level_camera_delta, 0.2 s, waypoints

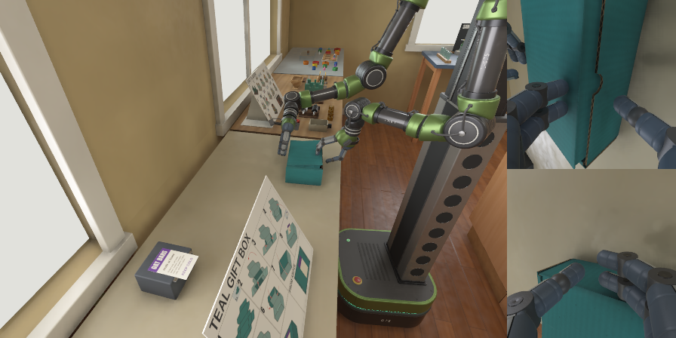R 107 611 1017, -23 85 -47, 5 49 87, 12, tips 0 -15 146, 12 14 147, -12 14 147. L 279 617 986, -66 74 13, 73 67 -14, 43, tips 0 30 145, 12 -30 147, -12 -30 147. Base. Camera 1554, -2 57 82, 100 3 0

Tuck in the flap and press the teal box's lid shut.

R495480513500500500501t500500500i500500500m500500500 L502516500500500500497t500500501i500503499m500503500 B500500500
